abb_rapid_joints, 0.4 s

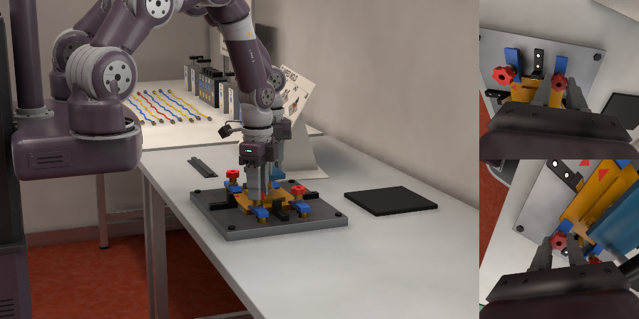R joints -22 38 29 93 -1 20 67, 418 -43 83, 0 -1 -100, 68 73 -1, 31. L joints -6 46 28 71 0 35 -85, 519 142 85, -1 0 -100, 100 -3 -1, 31. Torso joints 819. Base. Camera -137 -1584 592, 31 92 -26, 95 -32 -1
T_ROB_R: MoveAbsJ [-22.3,38.0,28.5,93.1,-1.1,20.4,66.5], vmax, fine, tool0;
T_ROB_R: g_MoveTo 30.8;
T_ROB_L: MoveAbsJ [-6.0,46.4,27.8,71.0,-0.3,35.2,-85.4], vmax, fine, tool0;
T_ROB_L: g_MoveTo 30.8;
Set_torso [819.2];
Set_base [0.0,0.0,0.0];

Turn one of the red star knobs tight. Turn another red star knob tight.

T_ROB_R: MoveAbsJ [-22.3,37.8,28.7,93.4,0.7,20.0,117.0], vmax, fine, tool0;
T_ROB_R: g_MoveTo 0.3;
T_ROB_L: MoveAbsJ [-6.2,45.9,28.3,71.3,0.4,34.4,-140.4], vmax, fine, tool0;
T_ROB_L: g_MoveTo 0.3;
Set_base [-0.3,0.0,0.0];
